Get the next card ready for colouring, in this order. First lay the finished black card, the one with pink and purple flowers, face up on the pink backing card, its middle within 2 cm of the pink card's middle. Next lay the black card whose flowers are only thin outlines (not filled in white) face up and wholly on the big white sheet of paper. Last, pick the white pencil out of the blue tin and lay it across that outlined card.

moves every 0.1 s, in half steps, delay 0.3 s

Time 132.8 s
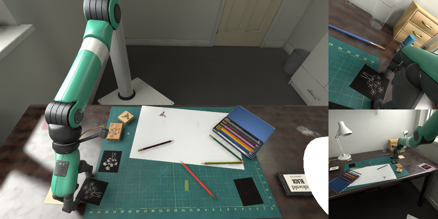C550 R437642287501600501483501401040t522516646i522599647m509554593

R504506502505502518500
R502506503505502518500i499503500
R502508503504500511500
Ri499503500
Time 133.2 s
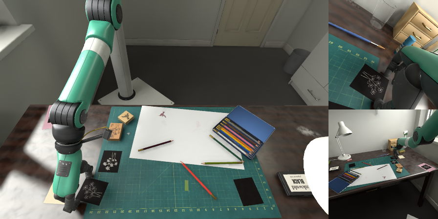C550 R437642287495600502483501401040t522516646i522598647m509554593

R500506504
Ri499504501
hold
hold
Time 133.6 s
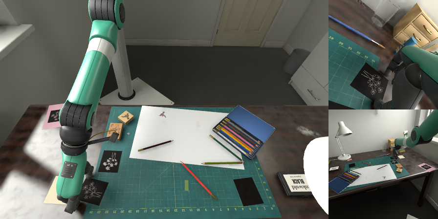C550 R437642287486599503483501401040t522516646i522599647m509554593

R499506503499500498500
R502508503498500497500t501502497i500500498
Rt500503500i500498500m500500499
R501508502t501505500i501494500m500499496
